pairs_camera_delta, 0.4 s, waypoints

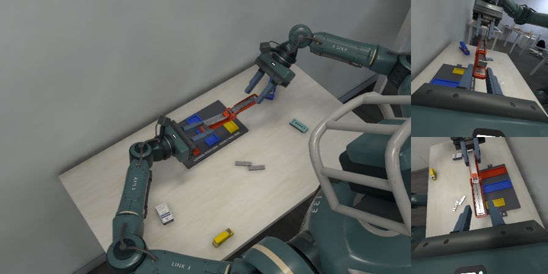R 143 -124 1264, -57 74 35, -58 -67 47, 38. L 0 -23 1231, 81 -36 46, 57 66 -48, 28. Base. Camera 1124, -1 -58 -81

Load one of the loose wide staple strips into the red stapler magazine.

R: position x=+2 y=-5 z=-3 rotation rx=+1.4 ry=+1.5 rz=-1.1 | L: position x=+0 y=+0 z=+0 rotation rx=+0.1 ry=+0.0 rz=-0.1 grip=-4 | base forward=+0 left=+0 turn_left=+0.0
